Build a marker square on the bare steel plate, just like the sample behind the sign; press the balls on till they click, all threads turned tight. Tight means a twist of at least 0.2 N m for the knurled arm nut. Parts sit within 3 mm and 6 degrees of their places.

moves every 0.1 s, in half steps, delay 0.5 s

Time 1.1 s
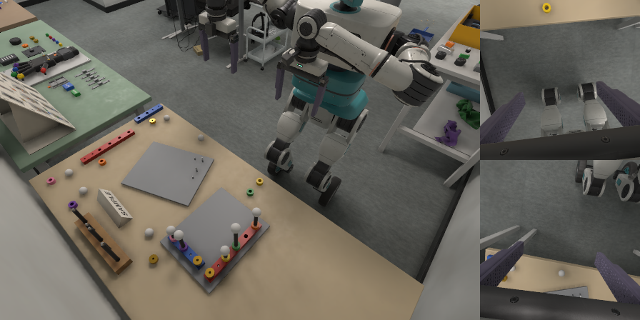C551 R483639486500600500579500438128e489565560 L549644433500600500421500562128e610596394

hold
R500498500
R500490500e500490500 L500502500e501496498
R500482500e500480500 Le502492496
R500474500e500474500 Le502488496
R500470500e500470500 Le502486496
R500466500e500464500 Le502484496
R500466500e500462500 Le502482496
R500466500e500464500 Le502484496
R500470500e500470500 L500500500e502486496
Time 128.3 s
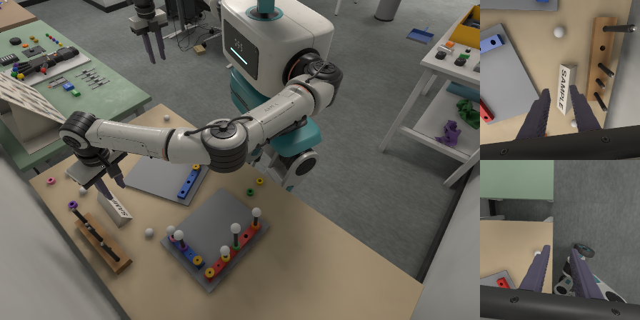C551 R419645505500600500575500566035e456594569 L411662356486599509453501412035e495594342

L492514494
hold
hold
L499500502500500500500
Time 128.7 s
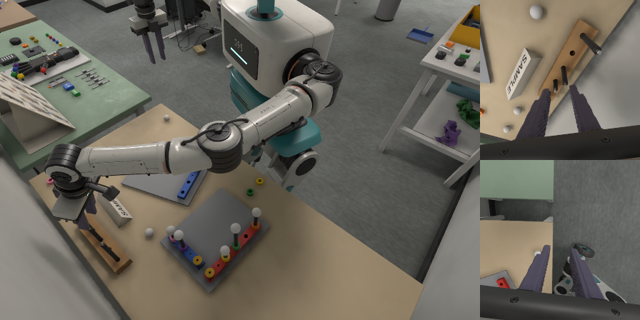C551 R419645505500600500575500566035e456594569 L398666336471596503495501400035e493598344

hold
L499502502
L499514502
L497528501
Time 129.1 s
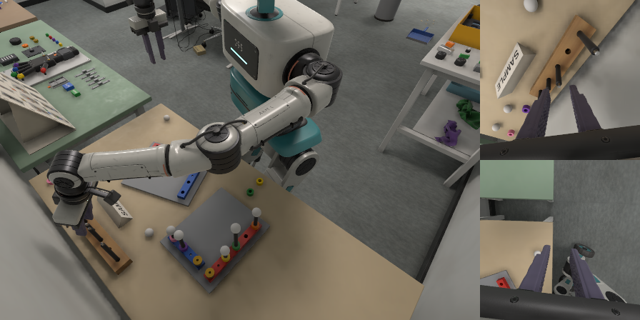C551 R419645505500600500575500567035e456594569 L397668335469595500499500400035e492600345

L500540500
L500546500
L500542500
L499534502
L500518500
hold
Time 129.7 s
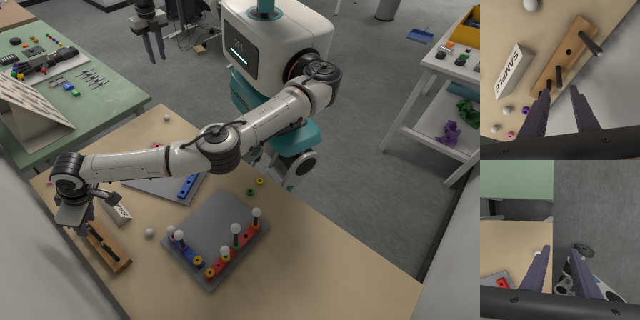C551 R419645505500600500575500567035e456594569 L397671335469595500499500400035e491601346

hold
L498500499500500500465
hold
hold
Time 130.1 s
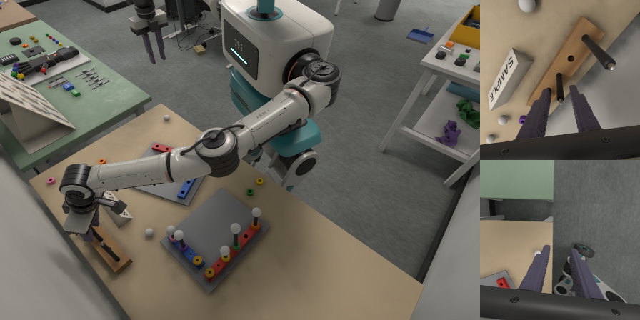C551 R419645505500600500575500567035e456594569 L397680335469595501499500400035e491606347

hold
hold
hold
hold
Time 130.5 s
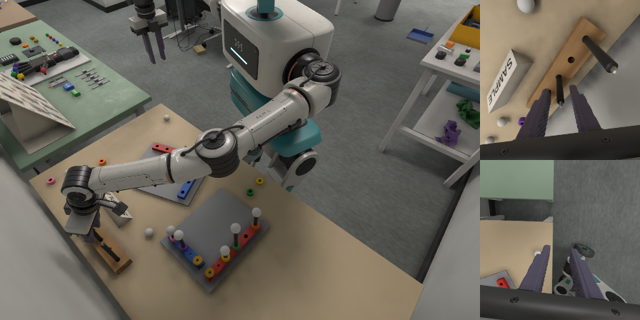C551 R419645505500600500575500567035e456594569 L397681335469595500499500400035e491606348

hold
L500484500
L500466500
L503444499
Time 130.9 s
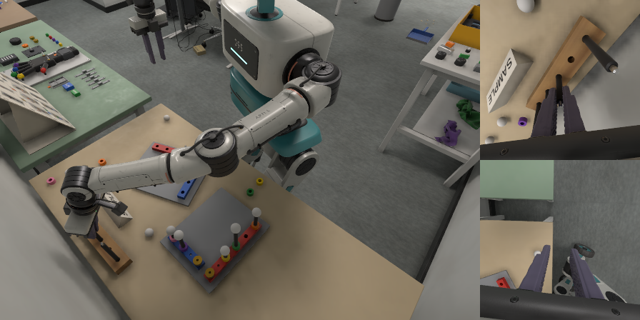C551 R419645505500600500575500566035e456594569 L396681335469595501499500400010e491606348

L503430503
L506436522
L511454549
L520468579500502500500
L526476605e516470483
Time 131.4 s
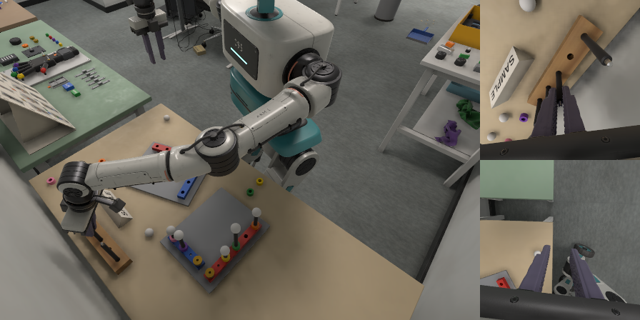C551 R419645505500600500575500566035e456594569 L397676335469595500499500400010e491604347

L528484620501502498500e507476494
L530492625501504498500e496484505
L529498627e493486510
L530502625503504499500
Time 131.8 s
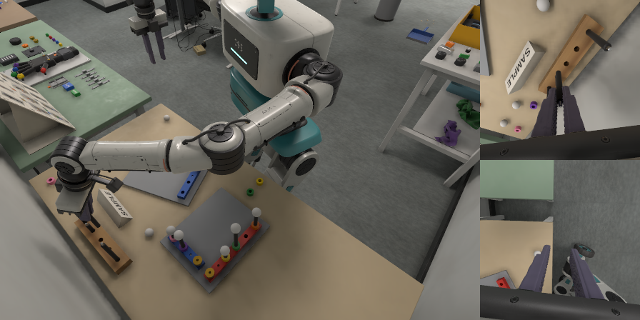C551 R419645505500600500575500566035e456594569 L398663343469595500499500400010e494597343

L528502624
L530508625501502498500
L530512625500504500500
L529514622500504500500
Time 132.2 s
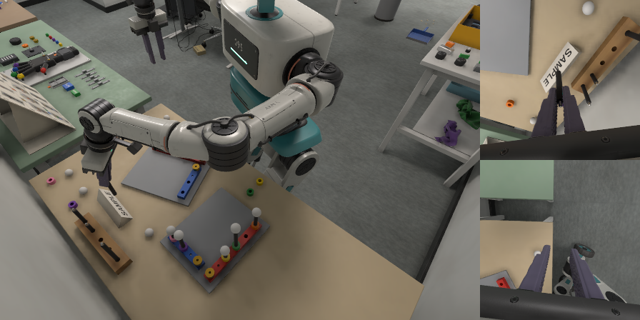C551 R419645505500600500575500567035e456594569 L405661369469595500497499400010e496592341

L528520620
L527526617501502498500
L524532598502504501500
L518534573
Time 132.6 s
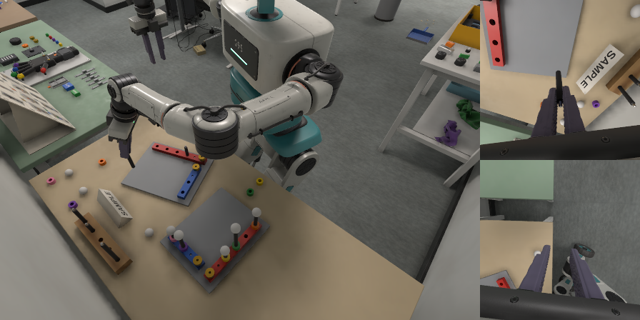C551 R419645505500600500575500566035e456595569 L412662397469595501495500400010e491590347

L510534542
L504528517
L500514504
L500504500
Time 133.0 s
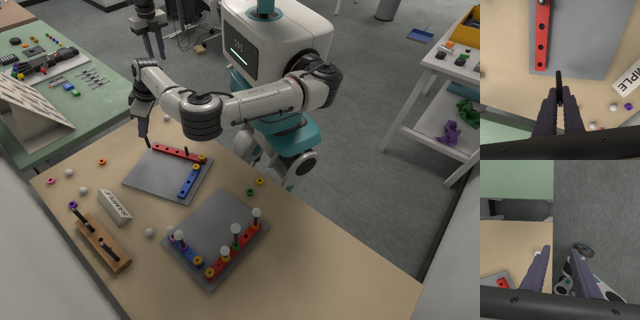C551 R419645505500600500575500566035e456595568 L418666423470595502493500400010e483591359

hold
hold
L501506498499500497500
L501510498
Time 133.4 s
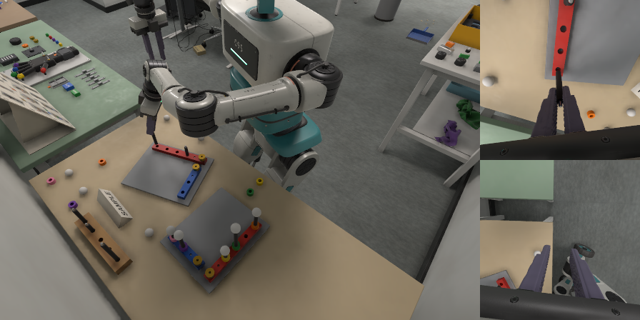C551 R418645505500600500575500567035e456595568 L420673431469595503492500400010e479595366

L501512498
L500514500
L500516500
L500518500
L503520499
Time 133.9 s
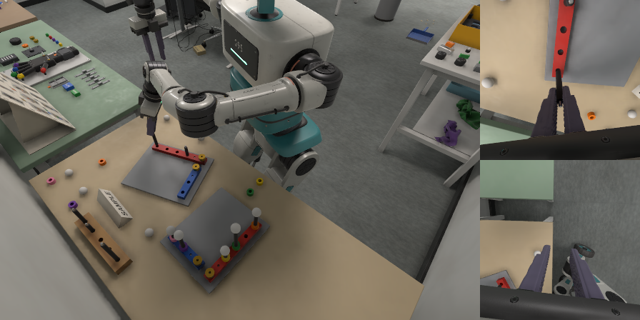C551 R419645505500600500575500567035e456595569 L420674431470595503492500400010e479596366

L501518498
hold
hold
L503502499498500499516
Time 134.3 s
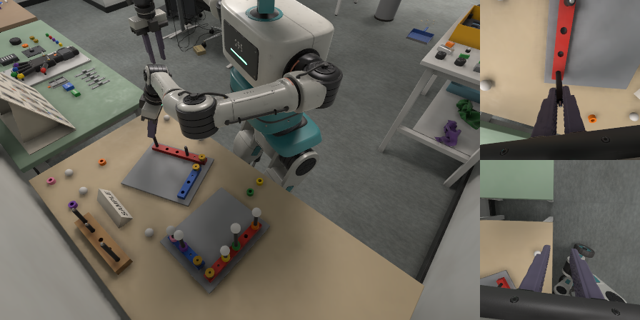C551 R419645505500600500575500566035e456595569 L420677431470595503492500400010e479597366

hold
hold
hold
hold
L499500502
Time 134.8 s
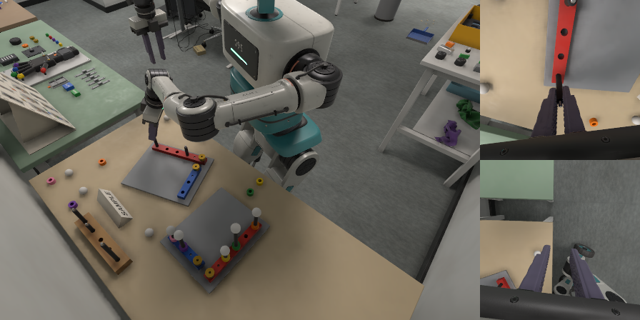C551 R419645505500600500575500566035e456595569 L420680431470595503492500400010e479599366

hold
hold
hold
L500486500
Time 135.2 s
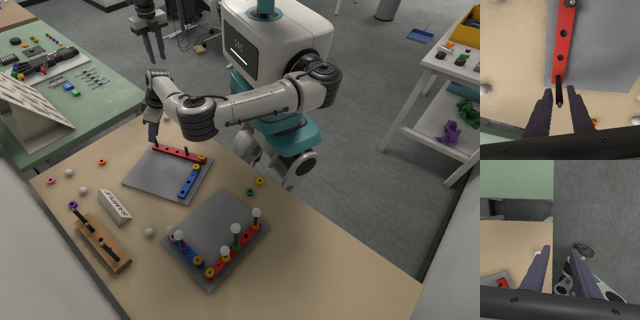C551 R419645505500600500575500567035e456595569 L420680430470595502492500400026e479599367

L500468500
L498444499e502466496
L499428497e505452493
Re500502500 L498432479e511460481
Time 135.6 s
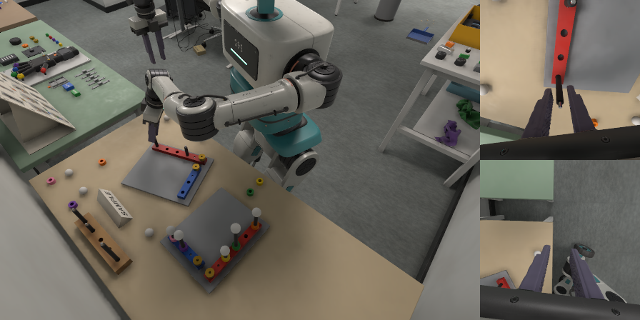C551 R419645505500600500575500567035e456595569 L420680430470595502492500400026e479599367

L497444457500500500509
L496454424
L495464397
L493470383
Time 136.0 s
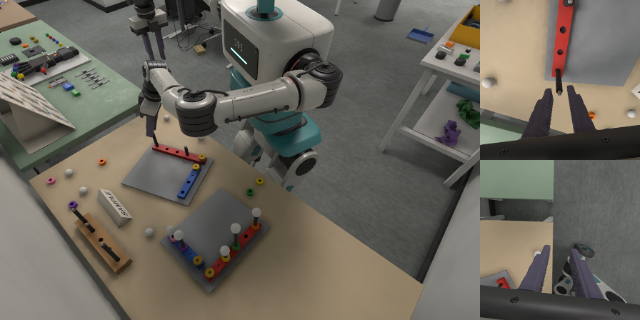C551 R418645505500600500575500567035e456594569 L420671430470595502492500400026e479595366

L494476379
L495480378
L493484377
L493488377500502500500
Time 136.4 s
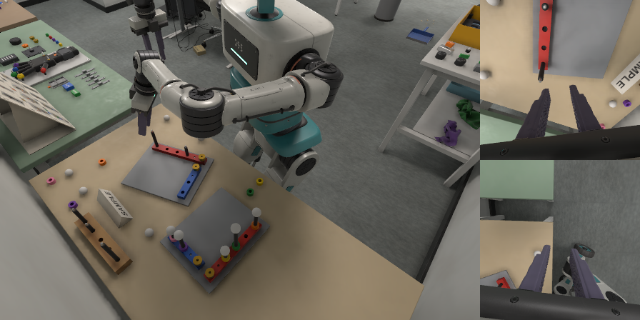C551 R419645505500600500575500567035e456595569 L419659418470595502492500400035e483588359

L494490375
L494494375
L493496377
L493498377
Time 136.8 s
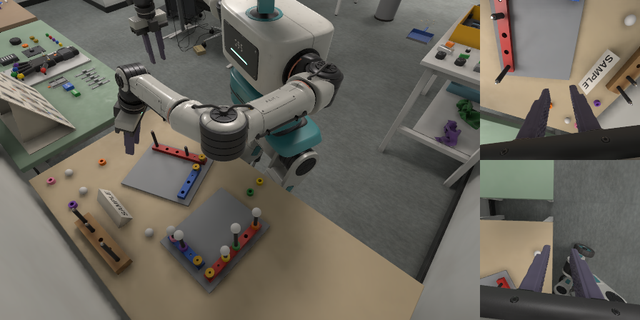C551 R419645505500600500575500567035e456595569 L418654391470595503492500400035e495587343

L493502377
L493508377
L493514381
L494520399
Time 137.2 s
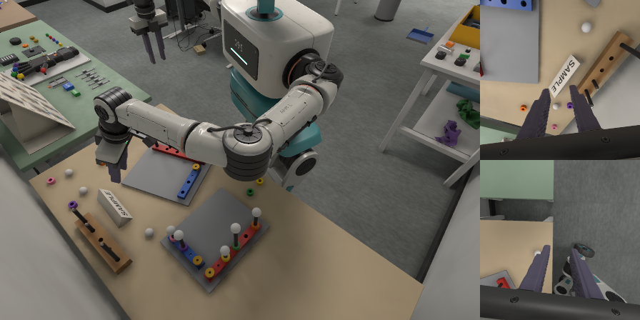C551 R419645505500600500575500566035e456595569 L416652363470595503491501400035e505589333

L495526421
L495526452
L498522479
L499512493
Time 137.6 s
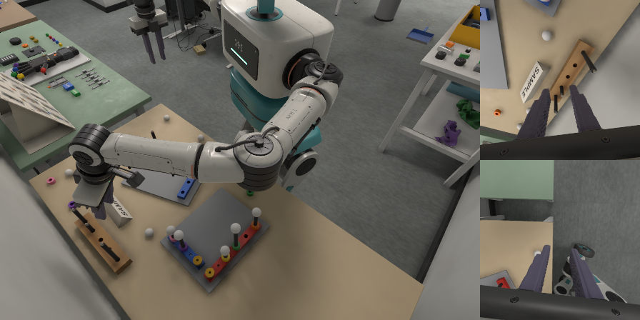C551 R419645505500600500575500566035e456595569 L415653336470595504491501400035e510591330

hold
L500502500499500502500
hold
hold
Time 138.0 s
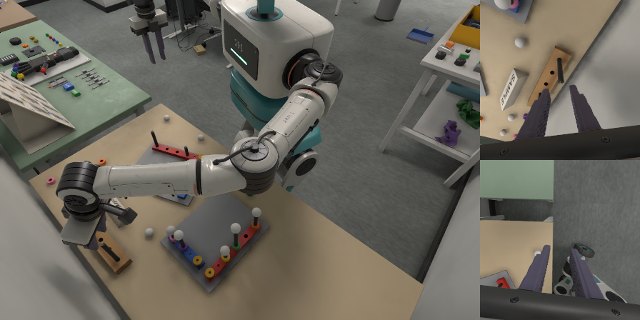C551 R419645505500600500575500566035e456595569 L414658321470595504490501400035e509595330

L499512502
L497528501
L497540501
L500544500
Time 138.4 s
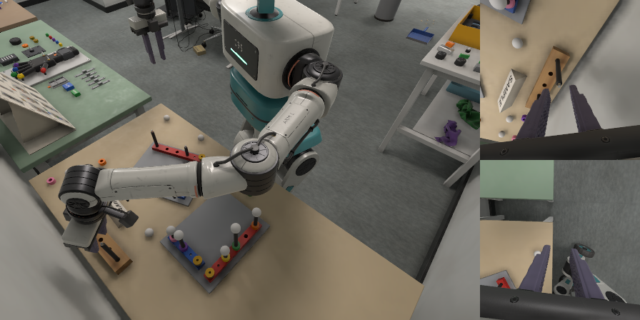C551 R419645505500600500575500567035e456595569 L414660320469595503491500400035e509596330

L500542500e495512502
L501534498
L500518500
hold
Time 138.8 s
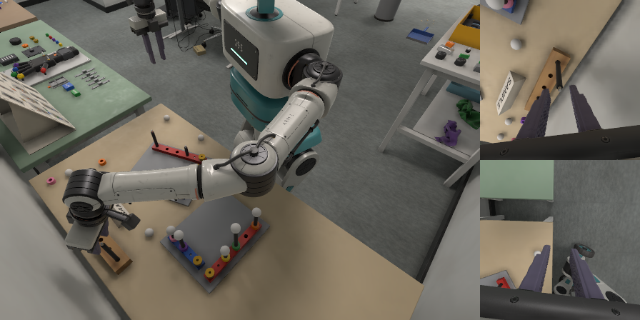C551 R419645505500600500575500567035e456595569 L414664321469595503491500400035e509597330

hold
L500500500500500500465
hold
hold
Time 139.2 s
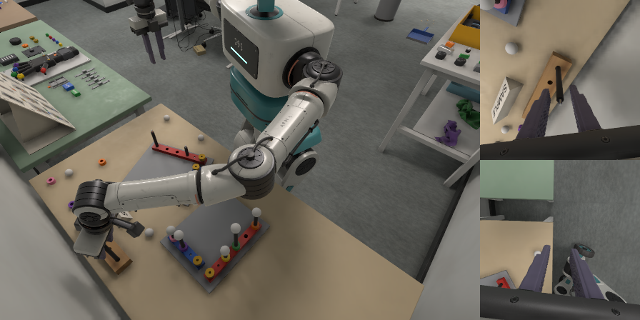C551 R418645505500600500575500567035e456594569 L414672321469595503491500400035e508600331

hold
hold
hold
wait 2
L500484500
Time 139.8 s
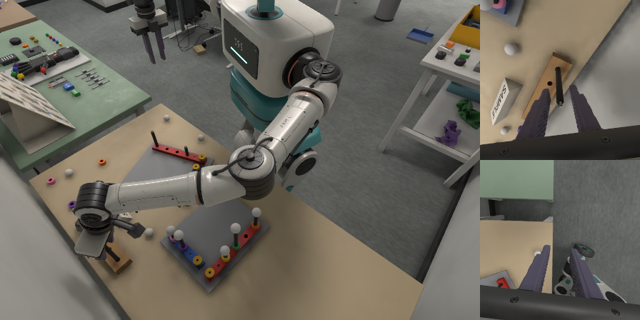C551 R419645505500600500575500567035e456594569 L414672320469595503491500400032e508601331

L501468503
L503452508
L505444518
L512448547
L520462579
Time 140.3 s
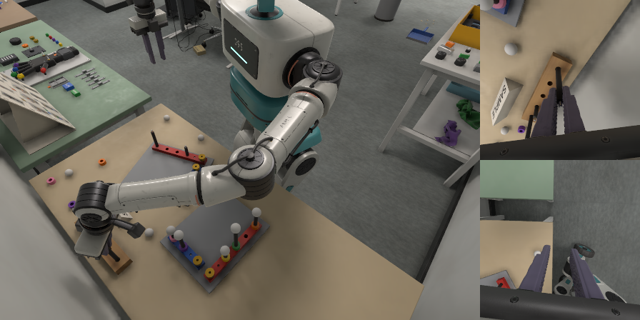C551 R419645505500600500575500566035e456594569 L414672321469595503491500400010e508601331

L527474603
L529478618
L532484621
L533490624
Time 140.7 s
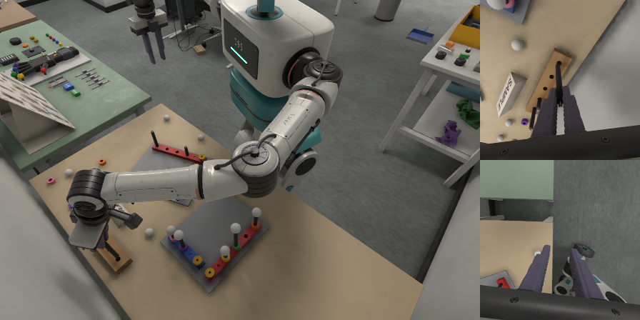C551 R419645505500600500575500566035e456594569 L414663322469595503491500400010e510596329

L533496624e484484511
L531498623e475480517
L533502624503498499500
L533504624
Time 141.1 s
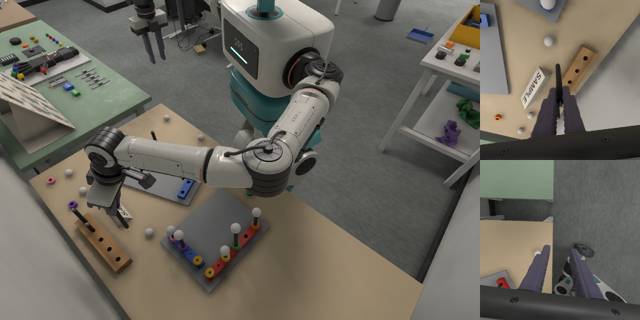C551 R419645505500600500575500566035e456594569 L420656344469595502491499400010e514592327

L531506623
L529510622
L530516620
L530522616
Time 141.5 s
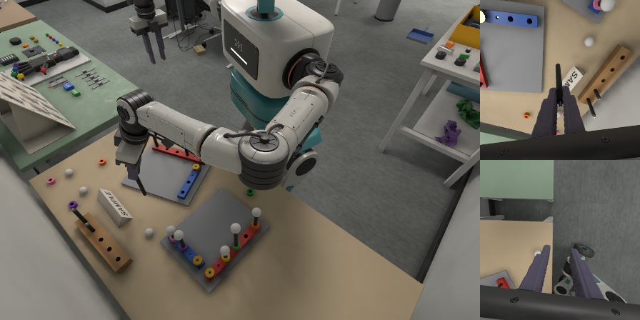C551 R419645505500600500575500567035e456595569 L427654371469595502491499400010e511588329

L528528600
L521530577e457508553
L511528549e474506534
L506524522
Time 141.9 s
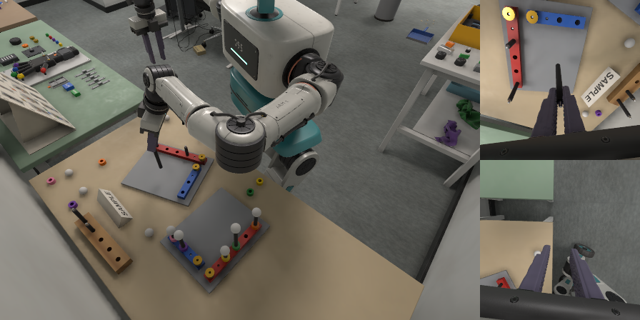C551 R419645505500600500575500566035e456595569 L434656398469595502492500400010e501586337

L501514507
L501502503
hold
hold
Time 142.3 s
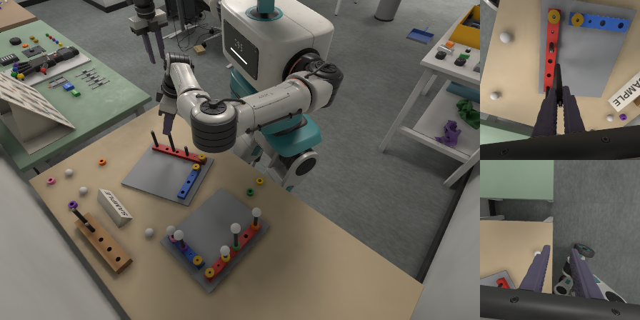C551 R418645505500600500575500567035e456594569 L440661420469595502492500400010e489588350

L499504497
L499510497499498497500
L501514498
L500514500
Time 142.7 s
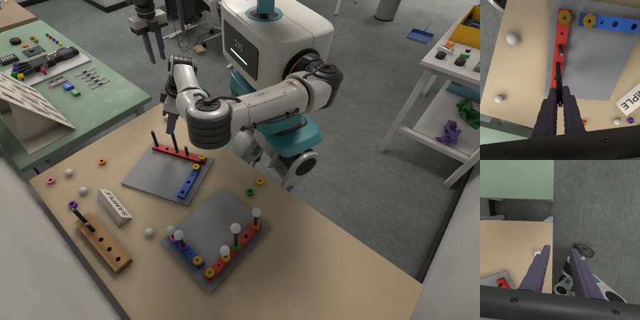C551 R419645505500600500575500567035e456595569 L441665423469595503492500400010e487589352

L500516500
L500518500
L503520499
L501516498
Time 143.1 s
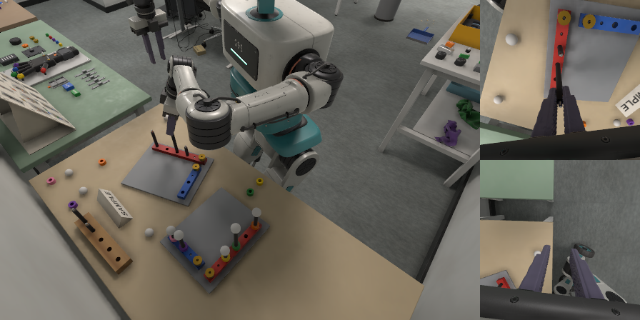C551 R419645505500600500575500567035e456595569 L441666423470595502492500400010e487589352

L500510500
L502504501
hold
hold
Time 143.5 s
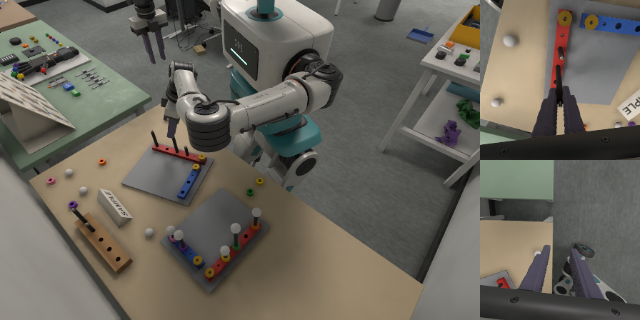C551 R419645505500600500575500567035e456595569 L441670423469595503492500400010e487591352

L503502499501500498516
hold
hold
L502502501
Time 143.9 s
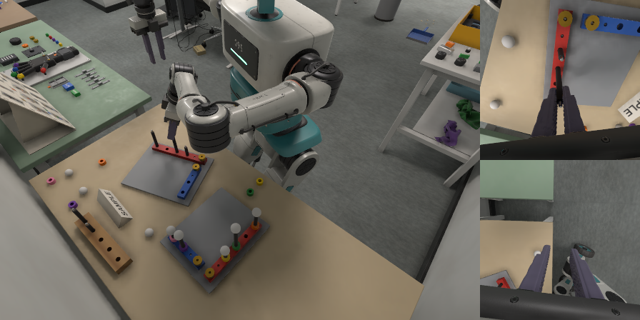C551 R419645505500600500575500567035e456595569 L441671423469595502493500400010e487593352

hold
hold
hold
hold
hold
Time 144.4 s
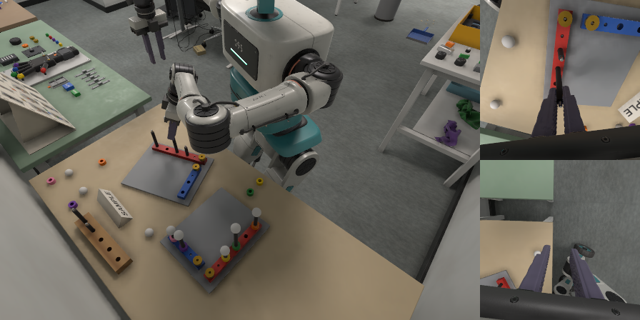C551 R419645505500600500575500566035e456595569 L441671423469595503493500400010e487593352

hold
hold
R496490494500498500500 L498484499
R491480485502496501510 L500466500
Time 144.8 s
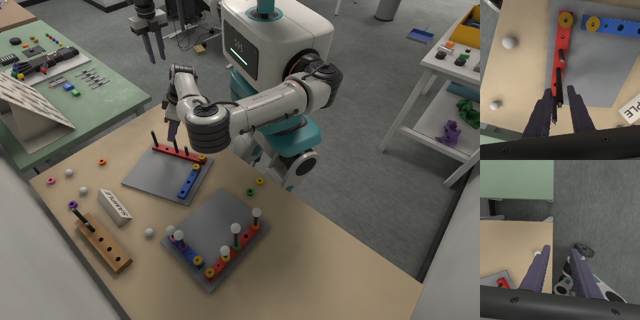C551 R419645505500600500575500566035e456595569 L441672423470595503493500400026e487593352

R481486463503490503500 L501442498
R469498441505484504500 L502426495
R458514418506478507500 L515430480499502497500
R449526403506474507500 L531442459500502496500
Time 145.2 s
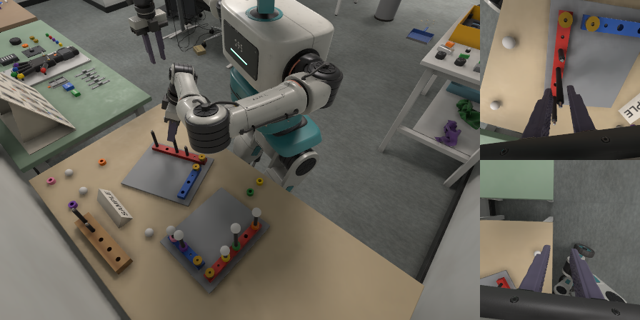C551 R419645505500600500575500566035e456595569 L441671423470595503493500400026e487593352

R447534398506472507500e422520409 L552452431501502494500
R447538398505472509500 L570458411500502491500e580478424
R448540400504472511500 L578464401498502490500e593480423
R448546400503472512500 L579470399498502490500e605488426
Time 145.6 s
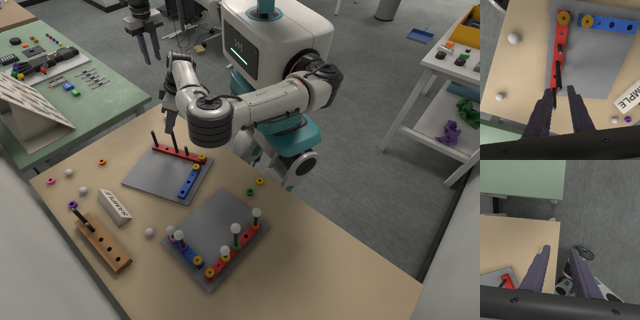C551 R414643498498600502569500572041e446597562 L441660423470595502493500400026e488587351

R448548400503472512500 L580478398499502488500
R446548400502472510500 L579480395499502488500
R448552400502472510500 L581484396499502488500
R447554402501472512500 L582486394497502488500
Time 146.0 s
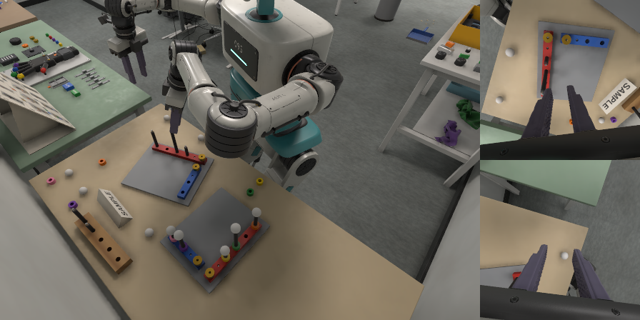C551 R403649476492600506553499585045e428601542 L452648409474597503491501400026e501581338

R449556403501472513500 L582488394497502488500
R449558403499472513500 L582490394499502488500
R450560406500474511500 L582494394499502488500
R453562414500476511500 L582498394497502488500
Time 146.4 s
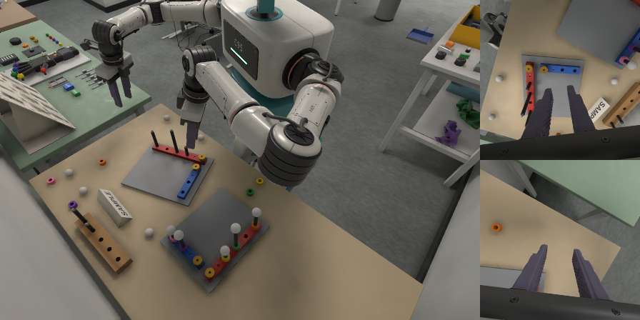C551 R391659454484599507534499594045e420605521 L469642386480598502489500401026e526581323

R459560429498480510500 L582504394497502488500
R469552447497484507500 L580510398499502488500
R481540470498490505500 L570518411498500490500
R489528486 L556524427498500490500
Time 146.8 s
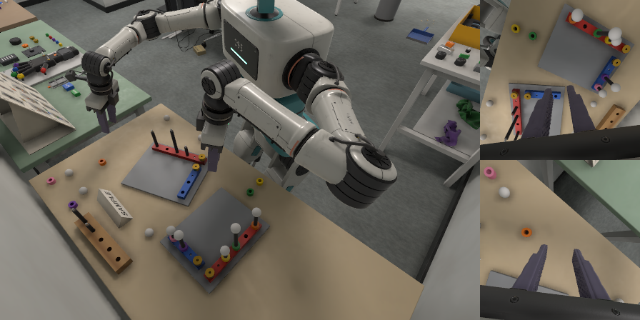C551 R380672432476597504514499599045e418610501 L487639363488599502488500401026e555587318

R495516498 L534526454
R498506499 L517524477497500497500
L506516492
hold
